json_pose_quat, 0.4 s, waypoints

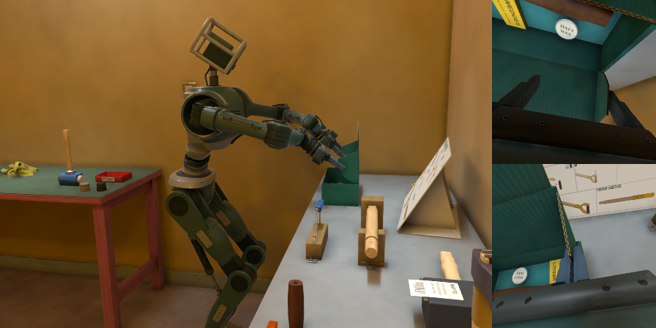R 550 -32 158, 82 -1 -58, -2 -100 -1, 2. L 557 212 166, 72 -3 -69, 4 100 0, 110. Base. Camera 564 -1838 533, -21 96 -19, 98 21 -3
{"right": {"position": [0.550, -0.032, 0.158], "rotation": [0.001, 0.888, -0.013, 0.460], "gripper": 0.002}, "left": {"position": [0.557, 0.212, 0.166], "rotation": [0.394, 0.016, 0.919, -0.007], "gripper": 0.110}, "base": [0.000, 0.000, 0.000]}

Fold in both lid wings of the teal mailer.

{"right": {"position": [0.535, -0.033, 0.130], "rotation": [0.001, 0.810, -0.015, 0.586], "gripper": 0.000}, "left": {"position": [0.539, 0.213, 0.138], "rotation": [0.448, 0.017, 0.894, -0.011]}}
